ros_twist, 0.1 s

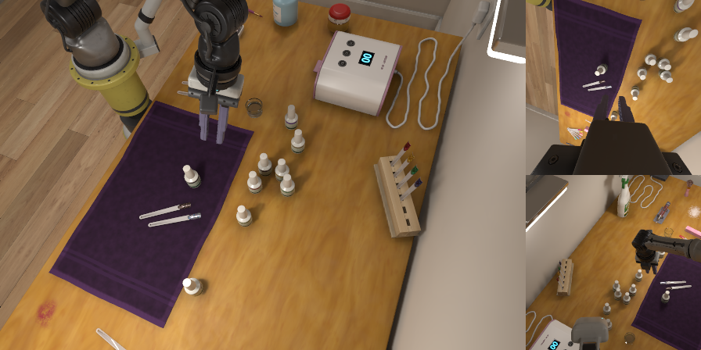R 399 179 221, 6 -28 -96, 54 82 -20, 18. Camera 783 168 775, -43 11 -89, 38 92 -7

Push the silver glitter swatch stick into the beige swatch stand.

twist: {linear: {x: 0.039, y: -0.069, z: -0.027}, angular: {x: -0.12, y: -0.11, z: -0.68}}
gripper: {position: 0.018}
